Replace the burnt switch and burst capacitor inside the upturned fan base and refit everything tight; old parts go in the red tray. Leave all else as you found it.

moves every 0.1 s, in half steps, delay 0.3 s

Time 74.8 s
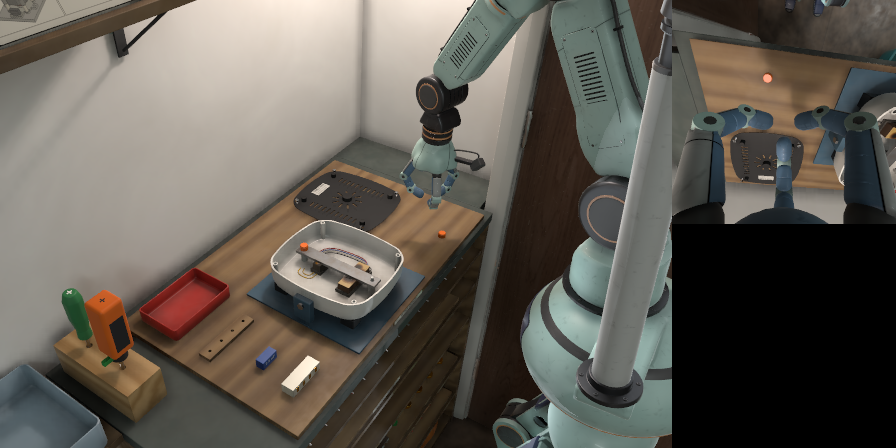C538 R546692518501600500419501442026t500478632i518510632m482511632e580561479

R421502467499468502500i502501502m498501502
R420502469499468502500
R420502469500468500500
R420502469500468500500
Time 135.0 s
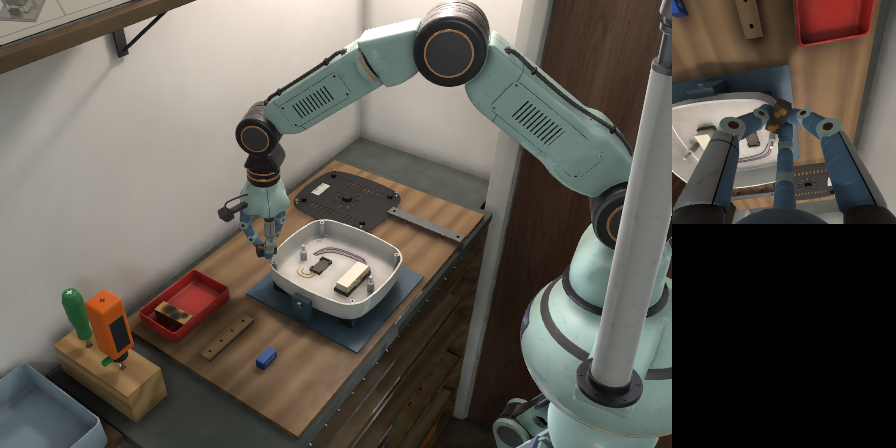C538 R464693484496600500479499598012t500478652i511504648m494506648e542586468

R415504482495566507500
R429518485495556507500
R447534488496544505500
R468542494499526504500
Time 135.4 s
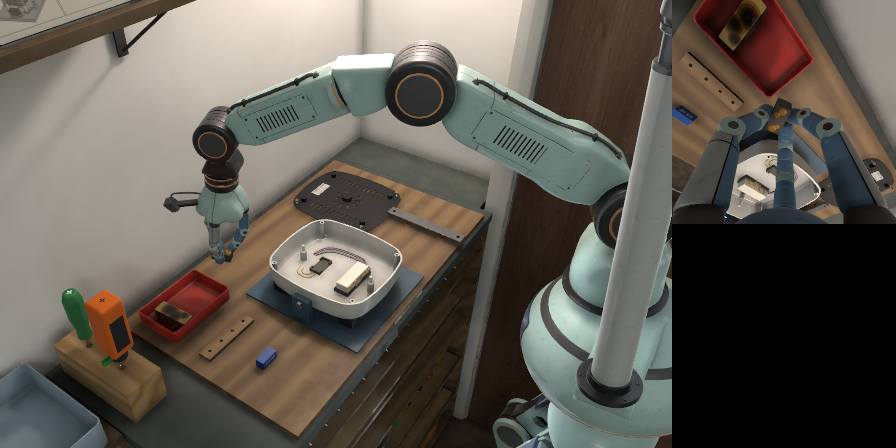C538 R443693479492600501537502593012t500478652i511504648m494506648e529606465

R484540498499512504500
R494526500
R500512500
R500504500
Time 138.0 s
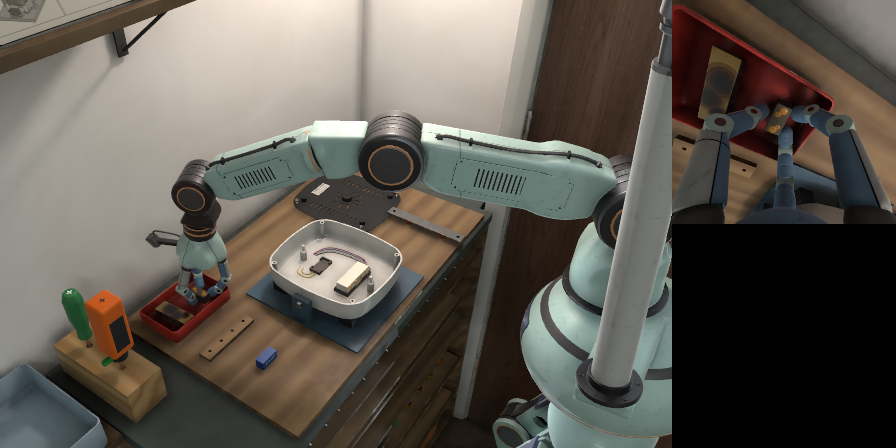C538 R435715475491600502557503582034t500466648i521510646m484510646e523628462

Ri494497501m509498503
Rt500502501i497498500m513497502
Rt500501501m514497502
Rm516494499
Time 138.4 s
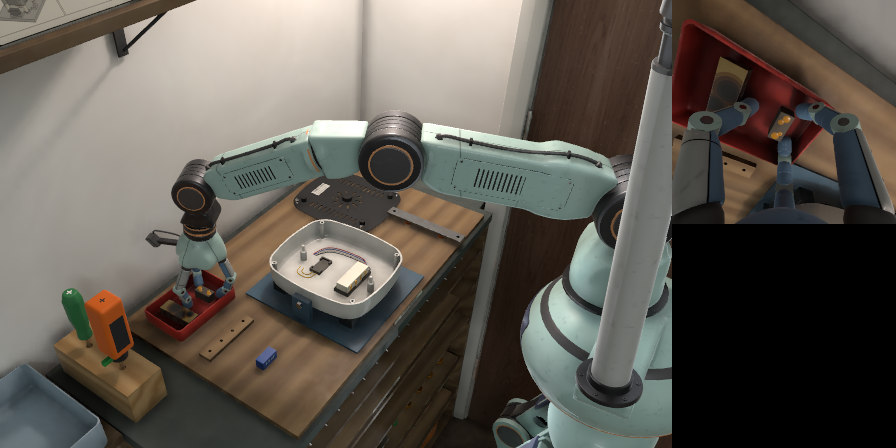C538 R435715475491600502557503582049t500459649i522510648m473517648e523628462

Rm514493496
Rm507493494
Rt500501500i500501500m492499498
Rt500506498i501502499m488503499
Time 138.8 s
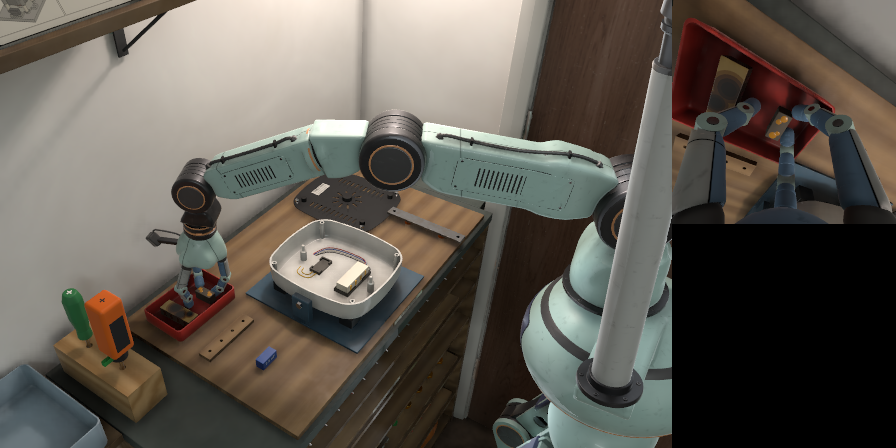C538 R435715475491600502557503582034t500461651i519508648m490512650e523628462

Rt500508497m488504501
R500486500t500508497i501502499
R500462500t500505498m496502500
R503442497500498500500m498501500
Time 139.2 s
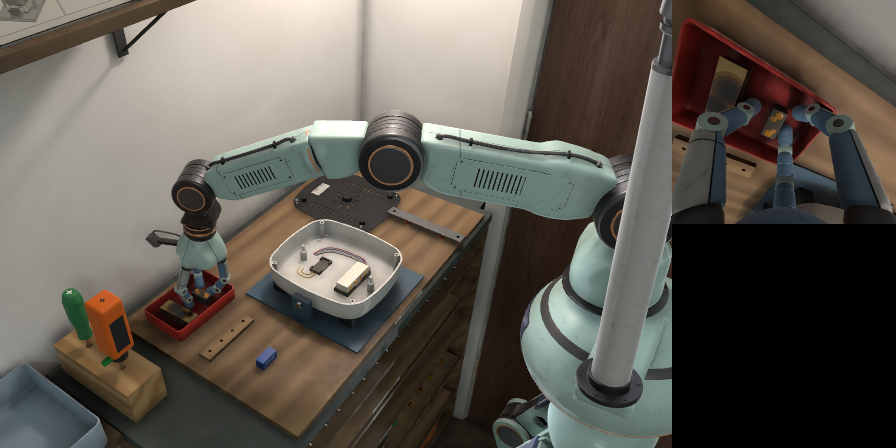C538 R435715475491600502557503582032t500463650i519509648m488508646e523628462

R505434493501492498500
R514444482501482498500
R526468467501466496500
R538484452504450495500
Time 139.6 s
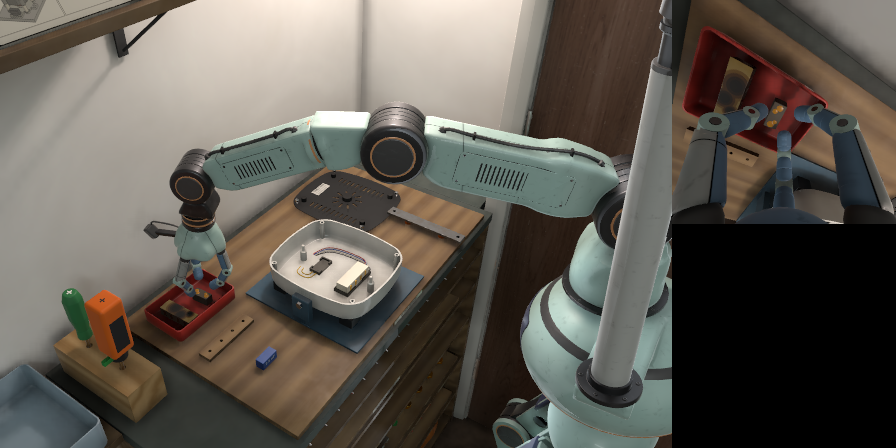C538 R435706475491600502556503583033t500471647i520511647m481511647e524620462

R548496442504436495500
R553498435504428495500t500501500
R556500432504426495500
R556500432504426495500
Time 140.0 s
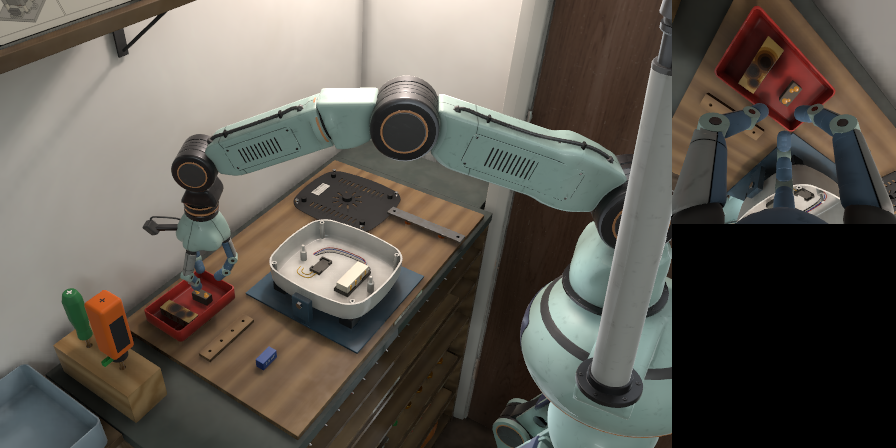C538 R441700467493600502529501596033t500471647i520511647m481511647e528606458

R556500434503426493500
R555500431503426493500
R555502431500426494500
R550500438500432496500
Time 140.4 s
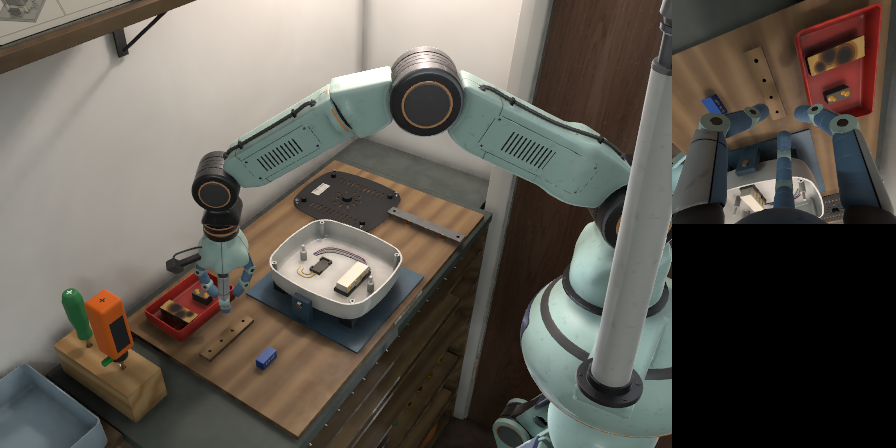C538 R454700452495600501474498596033t500472647i520511647m481511647e533595451

R544500448500442496500
R532510463500458496500
R519524478499476497500
R509526488501488498500
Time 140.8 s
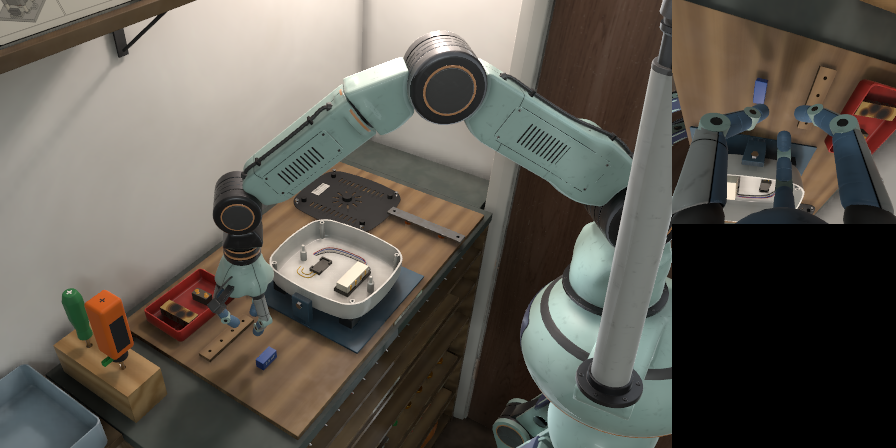C538 R465700438498600501429498570033t500472647i520511647m481511647e537588445

R501516496
R500506500
hold
hold
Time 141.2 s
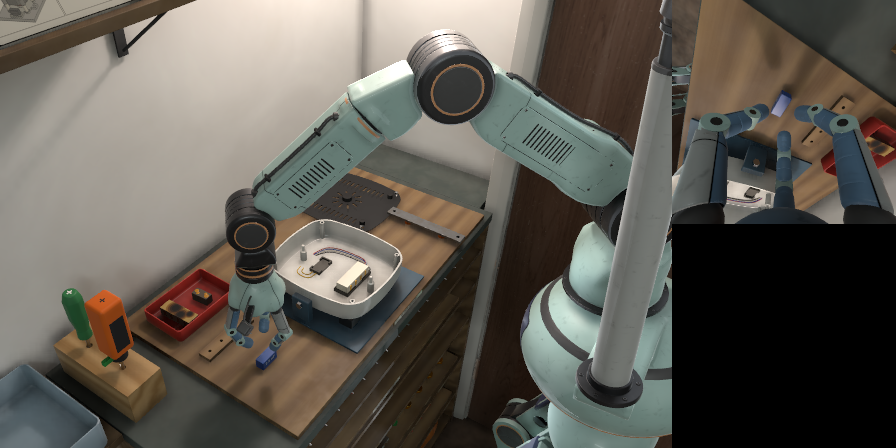C538 R469704434500600501418500557033t500472647i520511647m481511647e537589443

R500500500
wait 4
R498526506497498501500
R498552512
R498554510
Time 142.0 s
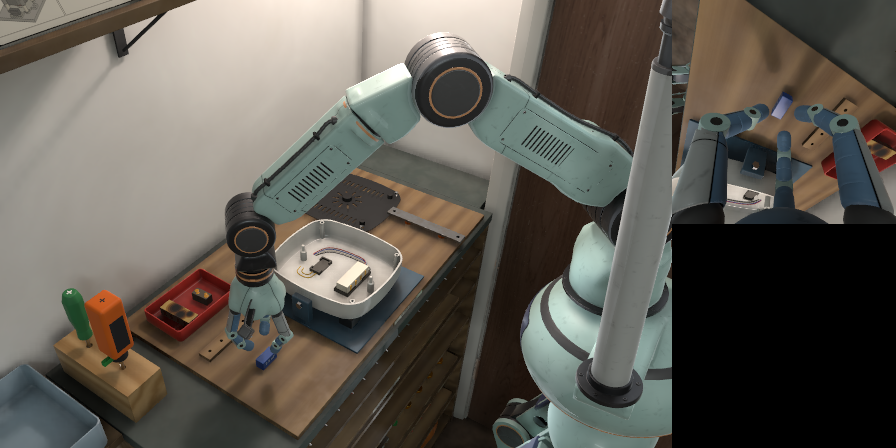C538 R469704434500600501418500557033t500472647i520511647m481511647e537589444

R499540504
R502522501
hold
hold
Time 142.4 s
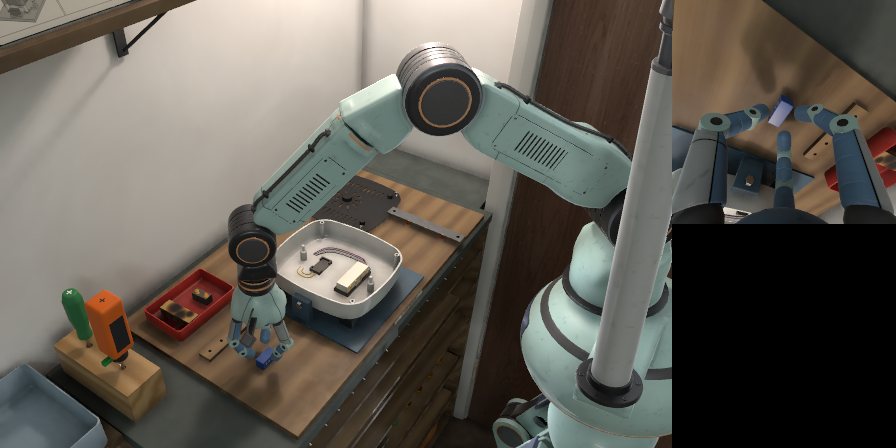C538 R468714435500600500417500556033t500472647i520511647m481511647e533595444

hold
Rt500505502i496498501m503498501
hold
Rt500505501m503498500
Rt500506500i496498500m504498500
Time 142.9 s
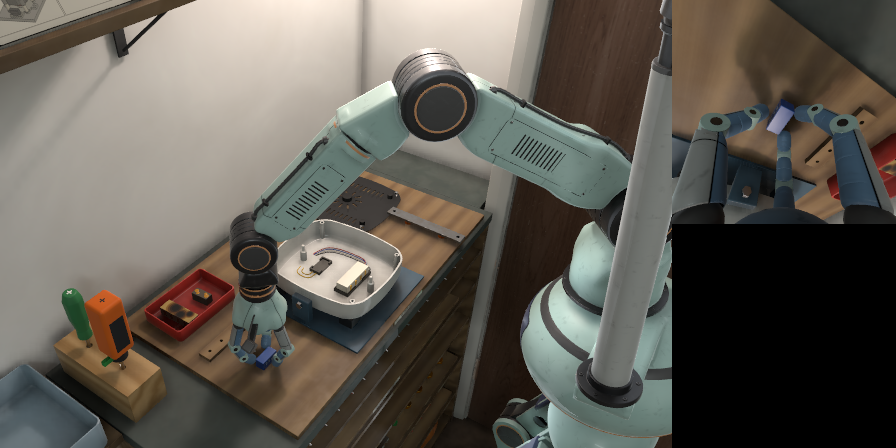C538 R469715436500600500417500556032t500472647i520511647m481511647e533595444

Rt500507500i495498500
Rm503498500
Rt500507499i496496499m503497500
Rt500508498i495495498m502496500
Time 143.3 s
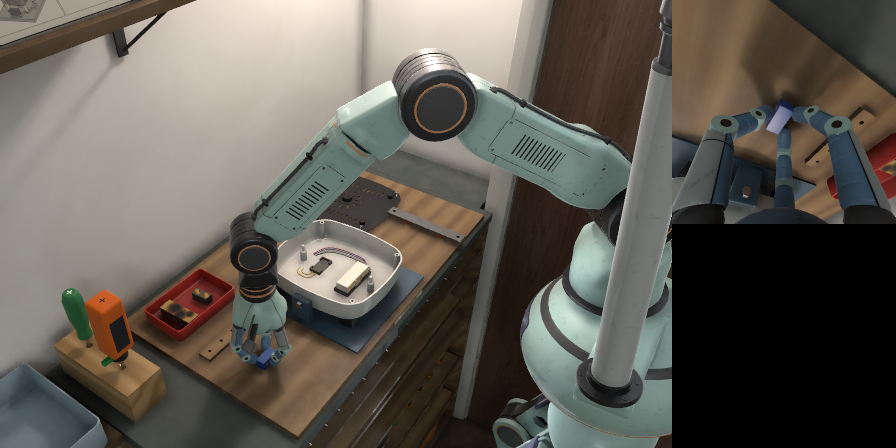C538 R469715435500600500417500556023t500478649i516509648m484510648e533595444

Rm502495500
Rt500508498i496495498m503494499
hold
hold
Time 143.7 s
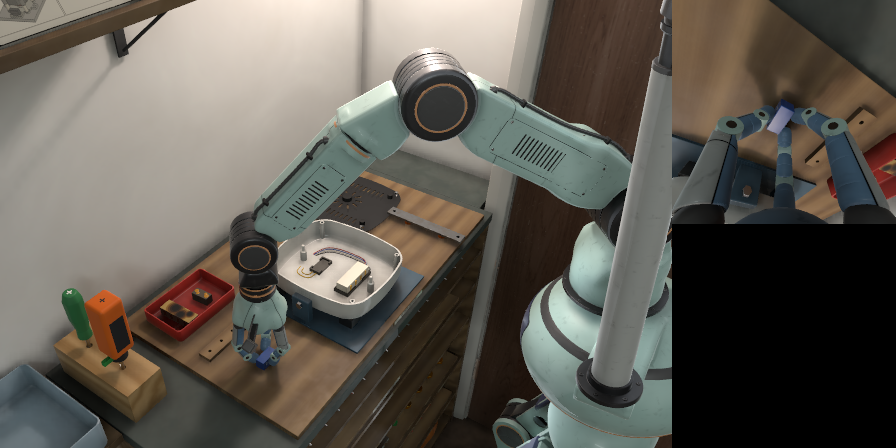C538 R469715435500600500417500556021t500480650i514510649m485510649e533595444

R498476499
R498452499
R500442500
R502452501
R500470500
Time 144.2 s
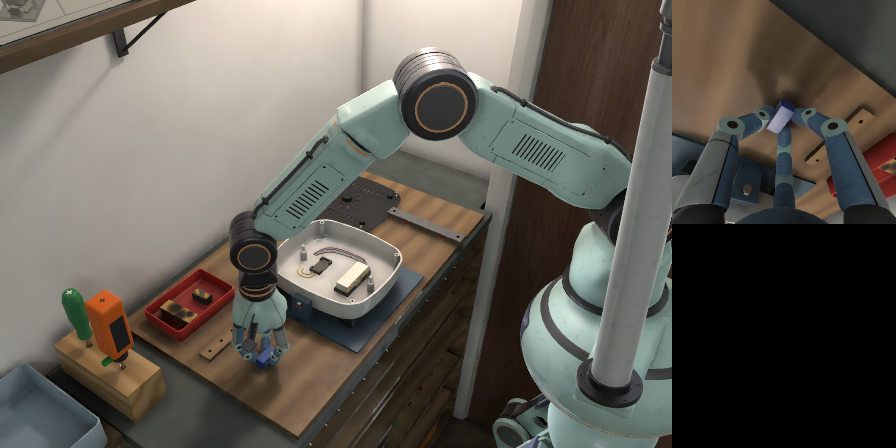C538 R468712435500600500417500556020t500480651i514510649m485509650e535592445

R500486500
hold
R500498500
hold
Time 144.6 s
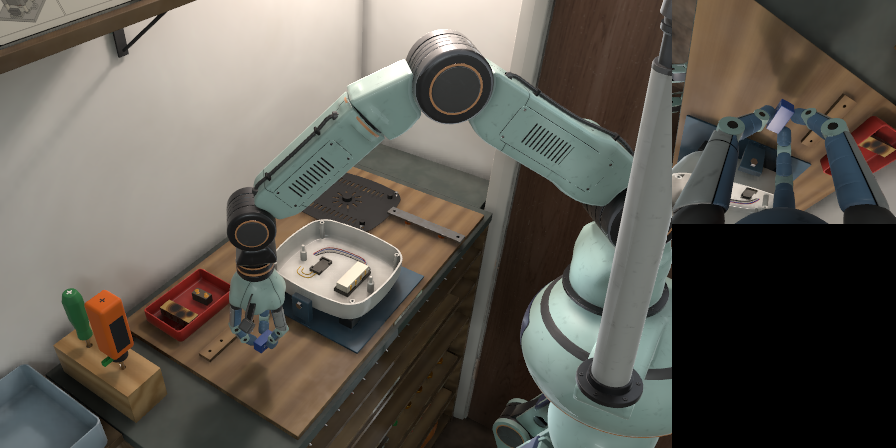C538 R468703435500600500417500556020t500480651i514510649m485509650e537588445

hold
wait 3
R502476501
R504454506
R512452524
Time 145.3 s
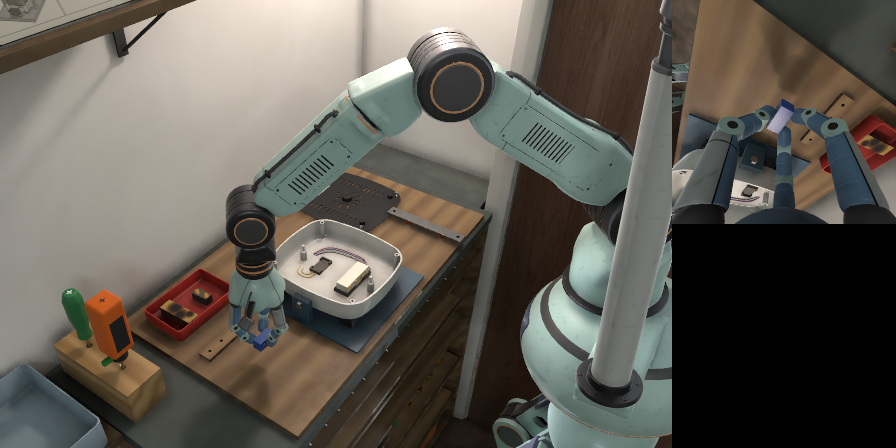C538 R468703435500600500417500556020t500480651i514510649m485509650e537588445

R521464547499502497500
R529478569
R535492587499502497500
R543500600500502496500
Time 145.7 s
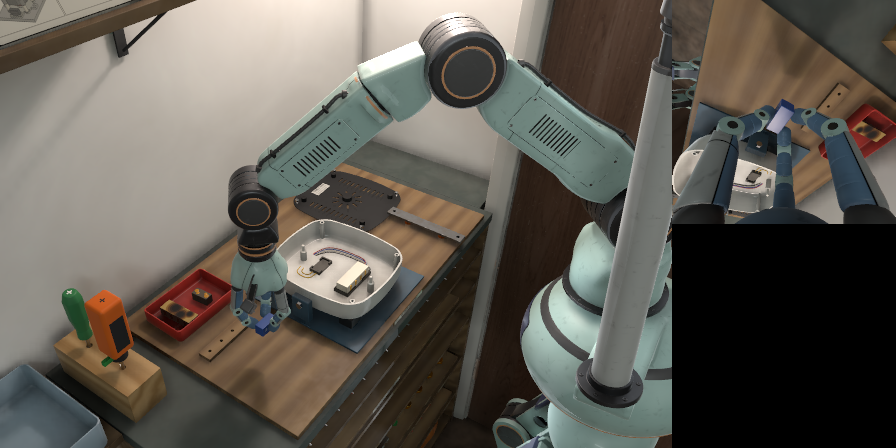C538 R471694440500600499418501557020t500480651i514510649m485509650e542582448

R548500609500502496500
R549498611499502497500
R547500611501504498500
R543500598501504496500
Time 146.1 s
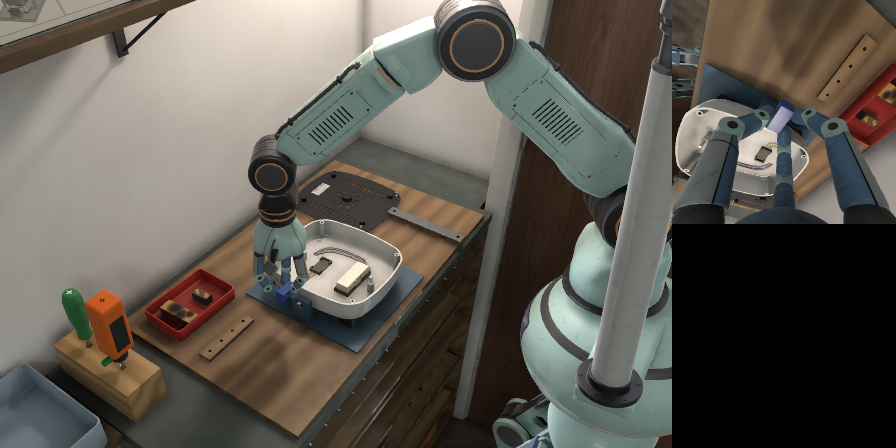C538 R480693461502600498419503558020t500480651i514510649m485509650e547577458

R538506585505502498500
R529518563515500506500
R525530542525500512500
R517532517530500516500
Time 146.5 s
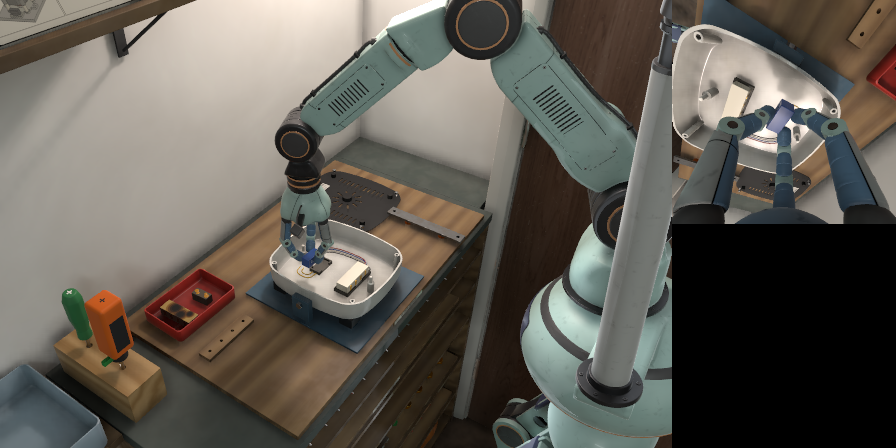C538 R490693482503600498420504560020t500480651i514510649m485509650e552575467

R506530500527500515500
R498518493516500508500
R498508495507500505500
hold
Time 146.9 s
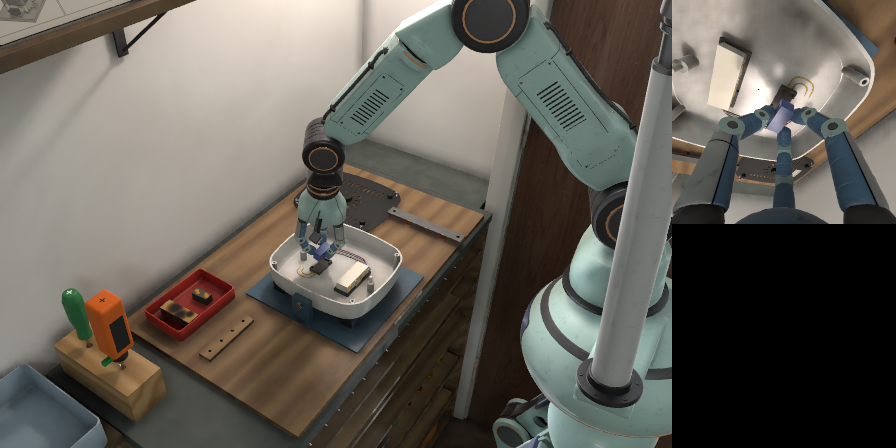C538 R493700488494598517420485559020t500480651i514510649m485509650e553573466

R500502500502500501500
R500500500
hold
hold
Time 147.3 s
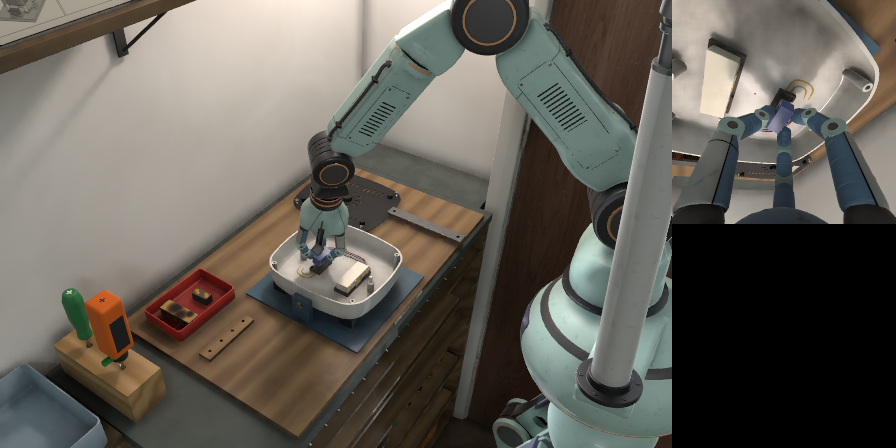C538 R493701488492597521421481558020t500480651i514510649m485509650e553573465

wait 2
R499508502507496498500
R497516503511492498500
R497516503
R497512501503498499500
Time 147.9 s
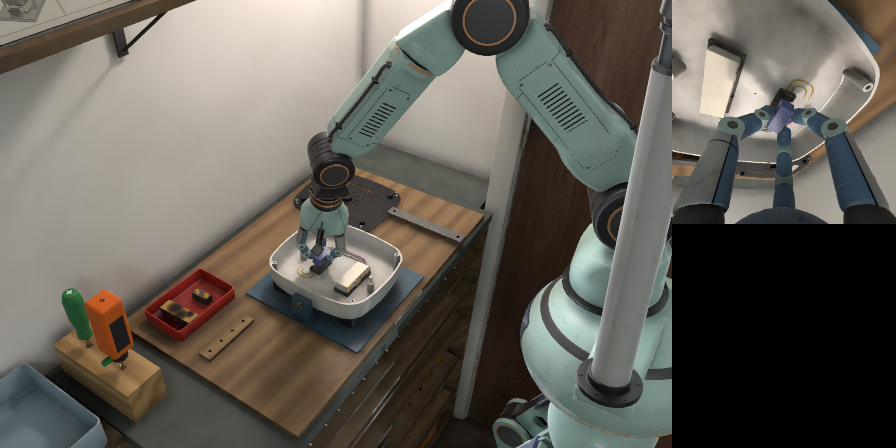C538 R493701488492597521421480558020t500480651i514510649m485509650e552574464

R498506499
R498502495
R499500497494498504500
R501502503486496509500
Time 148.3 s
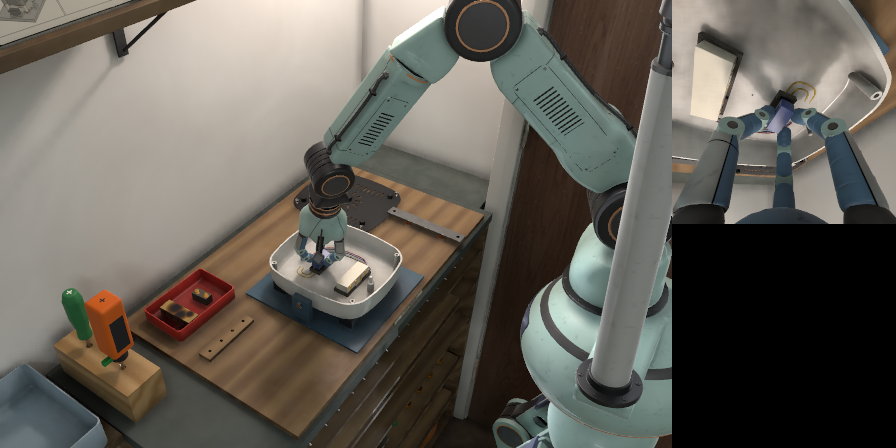C538 R492704489492596526418479554020t500480651i514510649m485509650e550576464

R504504506482494512500
R504502506483494511500
R506500502492500505500
R507500498498504499500
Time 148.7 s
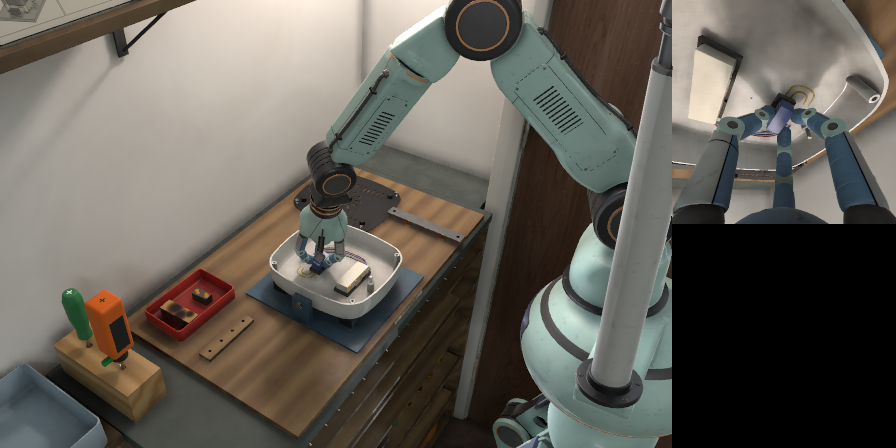C538 R492704488487597519418479554020t500480651i513510649m485509650e552574466

R503502499496504488500
R497504503491502479500
R494504504488502476500
R497504503487500478500
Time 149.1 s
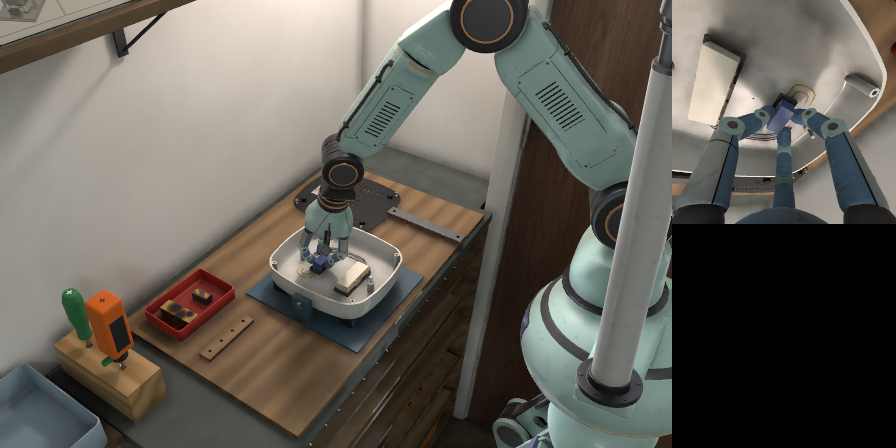C538 R493704488485598514419480555020t500480651i513510649m485509650e553574468

R497506503489500483500
R499508504492500488500
R499506502496500494500
hold
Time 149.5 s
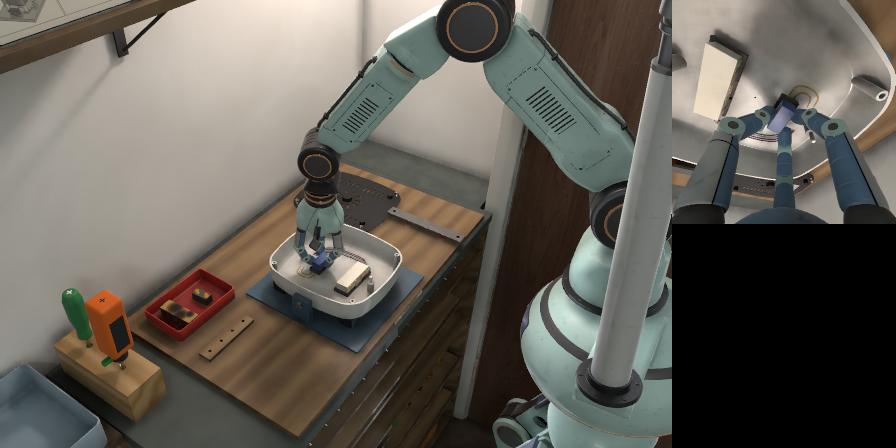C538 R492705489501600505417498556020t500480651i513510649m485510650e548580470

hold
Rt500496499i504502500m496502500
hold
Rt500496499
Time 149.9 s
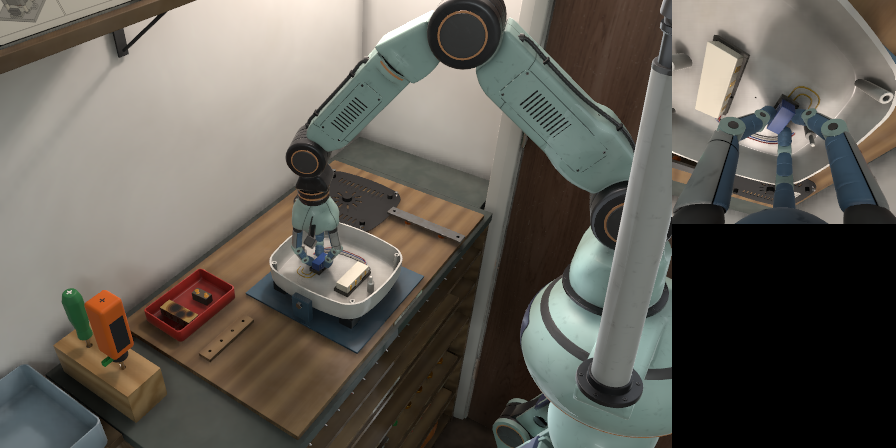C538 R492706489505600502417503556020t500480651i513510649m485510650e547581471

Rt500496499i504501500m496501500
Rt500495499i504501500m495502500
Rt500494500i505501500m495503501
Rt500492500i506502500
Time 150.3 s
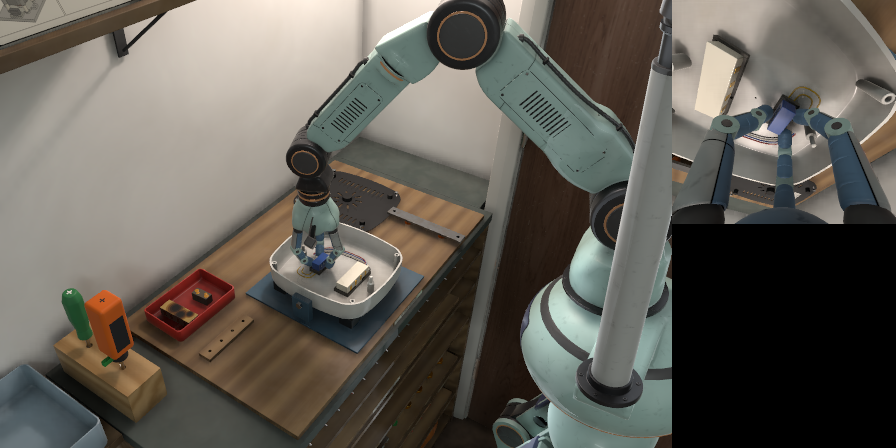C538 R492706489505600502417503556028t500476649i515512648m481512650e547581471

Rt500491500i508503501
Rt500491500i509505502
Rt500492500i508505502m499500499
Rt500496499i503501500m496501499
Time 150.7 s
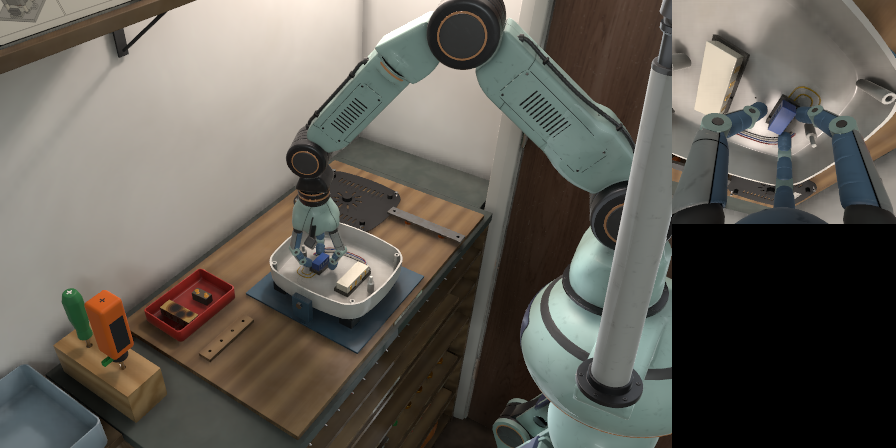C538 R492706489505600502417503556041t500466649i521514648m477515650e547581471

Rt500500498i500499499
R500498500t500502498i498498497m499500497
R500486500t500502499i499499498m500500497
R499474502
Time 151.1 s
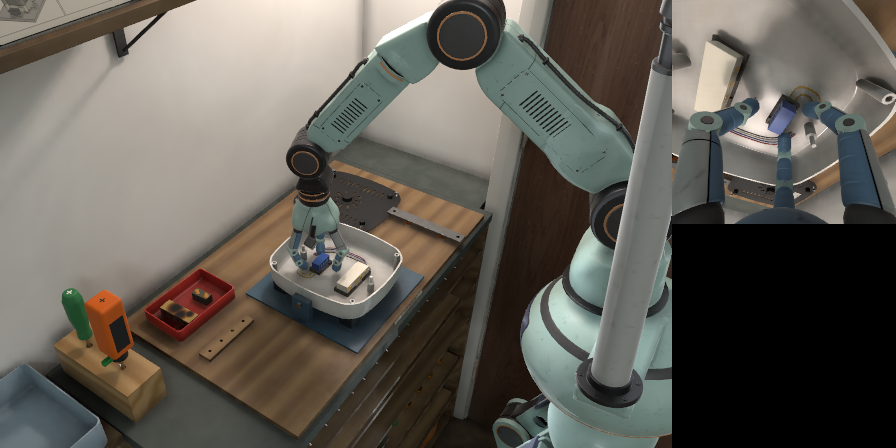C538 R492706489505600503417503556052t500460648i527516649m474515650e547581471

R504474500498502506500
R510484497495502509500
R508492495
R503496497499500504500
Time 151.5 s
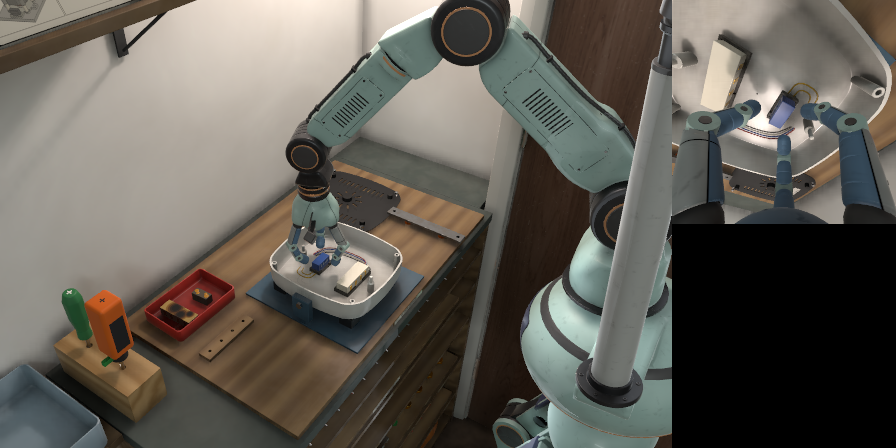C538 R492702489503600502418502557049t500462647i526515647m474515647e549578471

R501498498499500502500
R500500500
hold
hold
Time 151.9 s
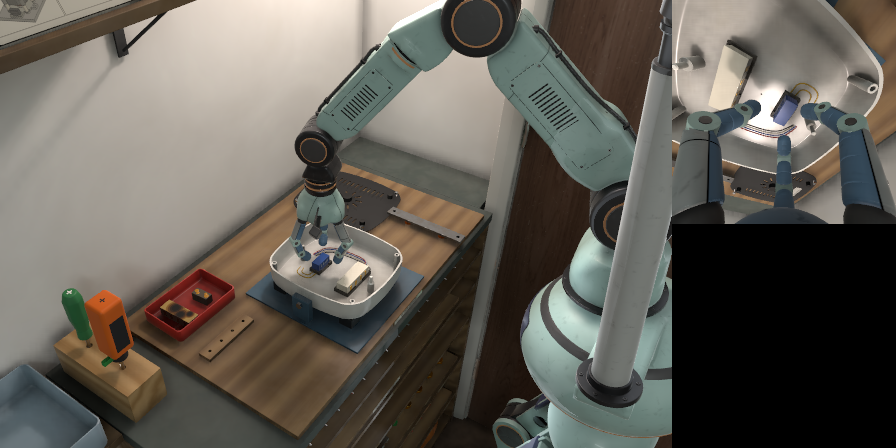C538 R493701488500600500418500557049t500462647i526516647m474515647e552576471

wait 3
Rt500521500i488492501m511493502
Rt500519503i489493502
Rt500520501i488492501m512493501
Rt500515498i488493498m512493498
hold
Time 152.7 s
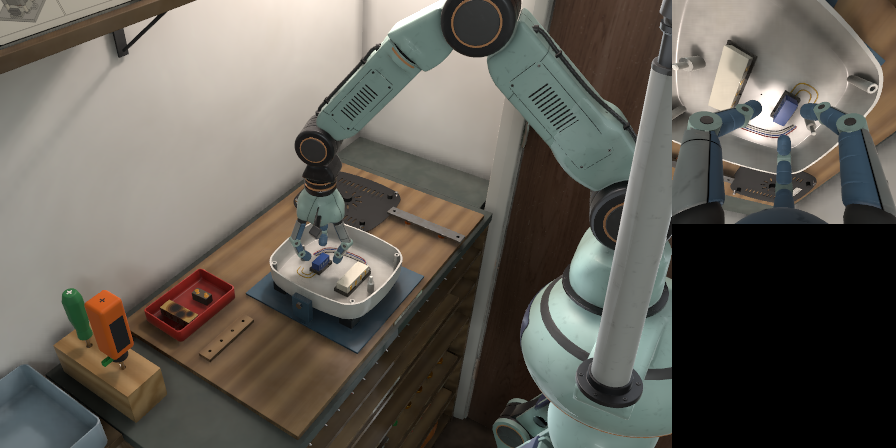C538 R493701488500600500418500557035t500473648i521512648m478512648e551576471

Rm506497498
hold
hold
hold
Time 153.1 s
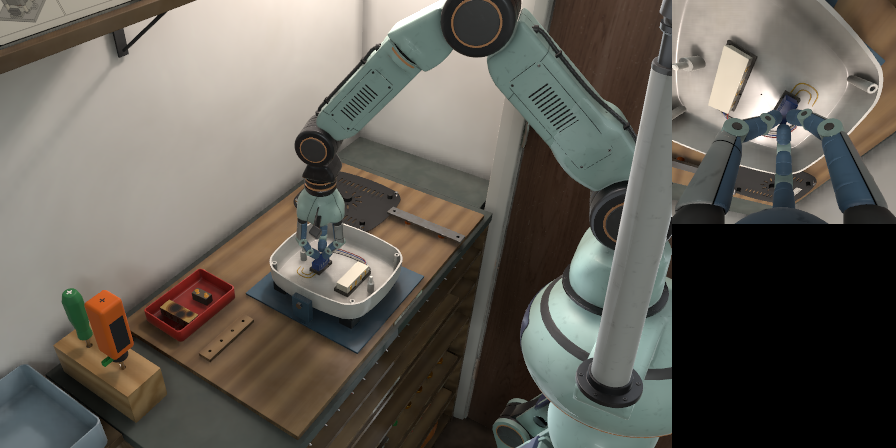C538 R493701488500600500418500557003t500491647i508505647m491505647e551576471

R498510499
R499520497500502500500
R499524497
R500522500
R502528501
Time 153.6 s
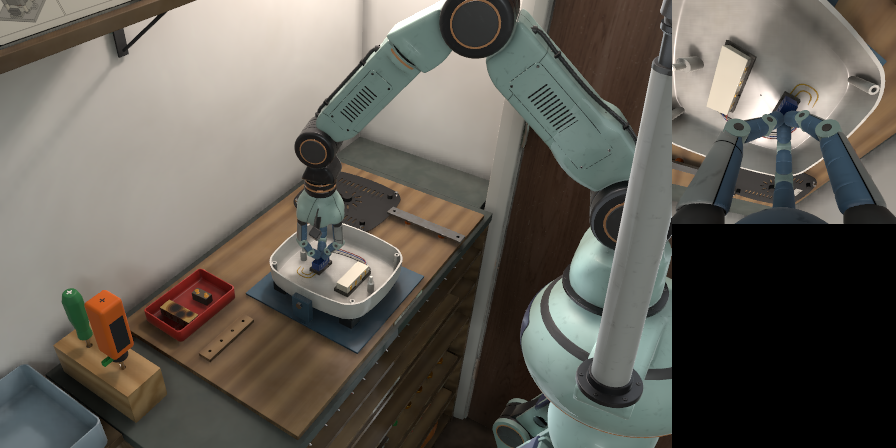C538 R493703488500600500418500558001t500491647i507504647m492504647e550578471

R502534501i501503502m500502502
R503534499t500502500i502504503m500503503
Rt500503500i502505504m500504504
Rt500504500i503506505m501504504
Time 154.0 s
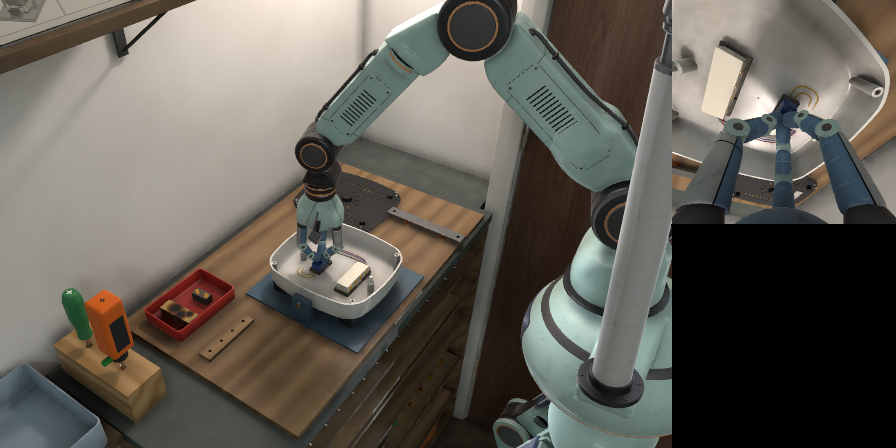C538 R493704488499600500418499558000t500491646i506503645m493503645e550578471

Ri503507505m500505504
hold
hold
R501510498t500500499i501502500m498502500
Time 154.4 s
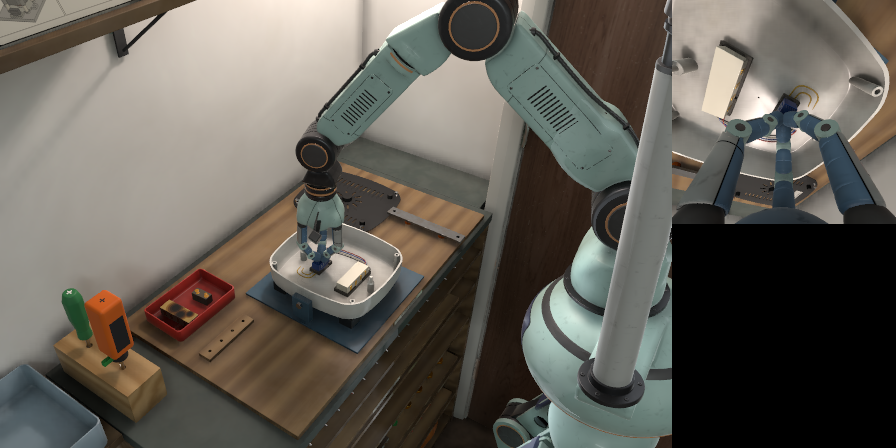C538 R493703488499600500418499558000t500492648i506503647m494503647e550578471

R500484500i502503500m497503500
R501460503500496500500i502502499m496502499
R510444506500492500500i500500499m500500499
R531460520500478500500i499499500m501499500
R550484537500462500500m502498500
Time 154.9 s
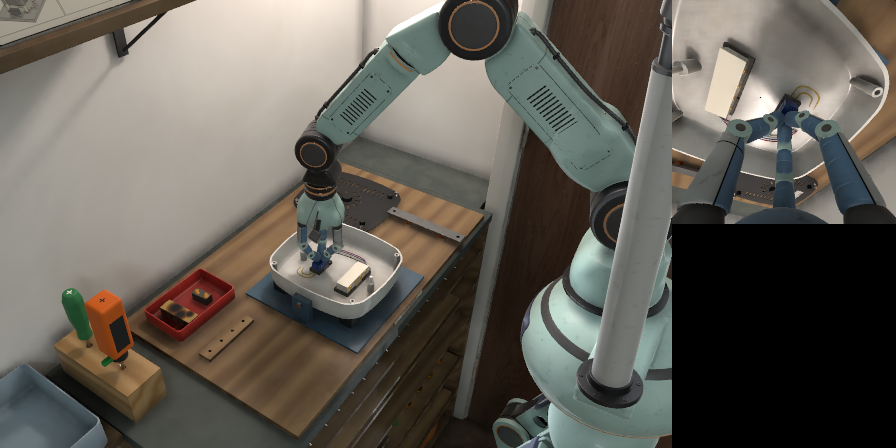C538 R493701488500600500418500557002t500492647i508505647m492505647e552576470

R572496553501444498500
R591498565501428498500i499499500m501499500
R600498569501422498500
R600498569503420499500
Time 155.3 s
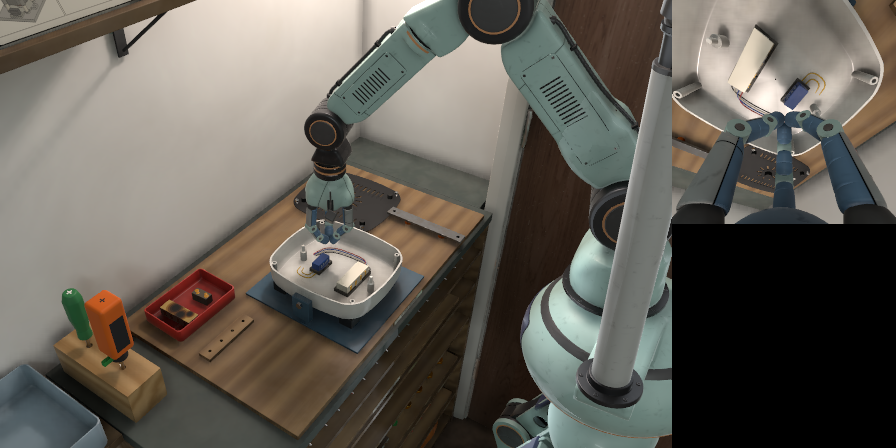C538 R501694494500600500408500539002t500492647i508505647m492505647e560570472

R599498571503420499500
R599498571501422498500
R599498571501422498500
R594500568503424499500
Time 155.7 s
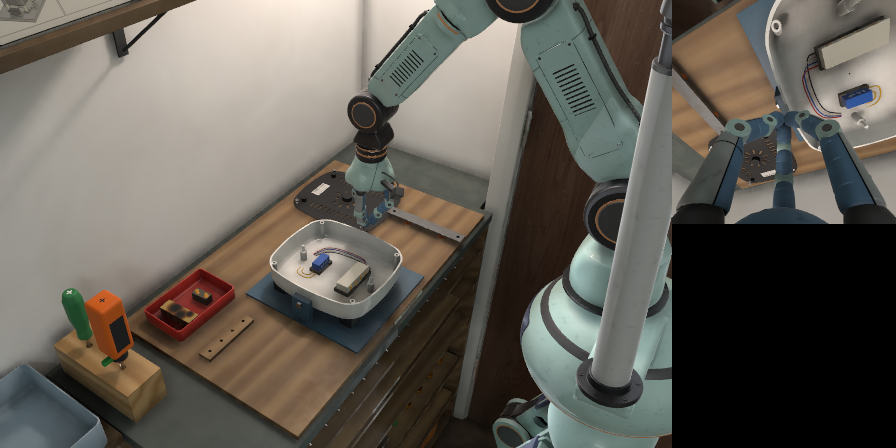C538 R522693508499600500402499482001t500491647i507505647m492505647e571565478

R579520556503436497500
R562540544501450496500
R535550526501470498500
R515548512
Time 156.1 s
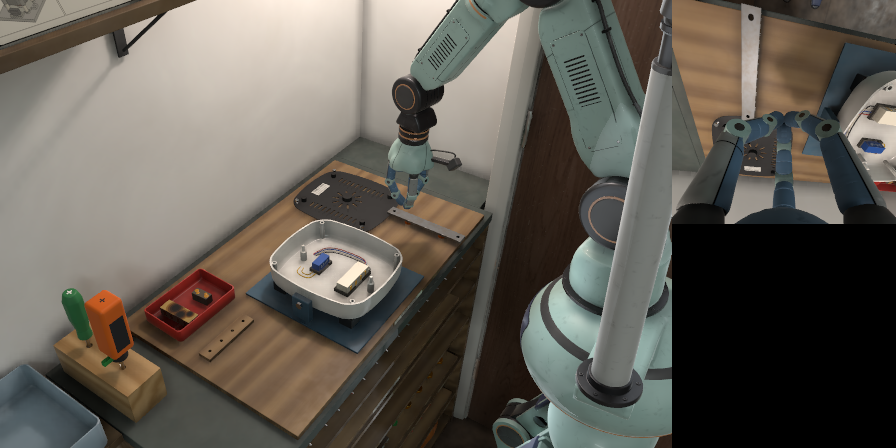C538 R540693521499600500422499437001t500491647i507505647m492505647e578563482

R504532501503496499500
R503516499
hold
R500502500
